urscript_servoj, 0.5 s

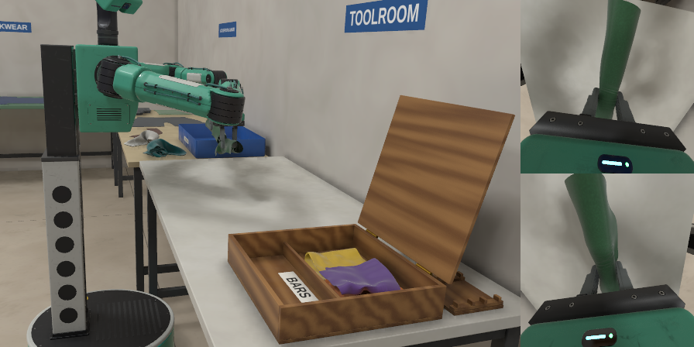R joints 78 42 -82 121 82 -94 -12, 476 -140 1024, 0 0 -100, -100 0 0, 31. L joints 84 48 -86 118 86 -91 -19, 501 193 1038, 0 -1 -100, 100 0 0, 31. Torso joints 710. Base. Camera 34 -1936 1378, 30 92 -24, 95 -29 4
servoj([1.3603, 0.7332, -1.4301, 2.1139, 1.4272, -1.6472, -0.2046]) # right
rq_move(183) # right
servoj([1.4690, 0.8291, -1.5033, 2.0666, 1.5018, -1.5906, -0.3379]) # left
rq_move(184) # left
set_torso([0.710])
set_base([0.000, 0.000, 0.0000])

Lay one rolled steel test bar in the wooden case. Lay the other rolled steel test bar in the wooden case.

servoj([1.3627, 0.7341, -1.4259, 2.1167, 1.4318, -1.6477, -0.2026]) # right
rq_move(205) # right
servoj([1.4714, 0.8322, -1.5001, 2.0695, 1.5057, -1.5914, -0.3385]) # left
rq_move(205) # left
set_base([0.000, -0.113, -0.0001])
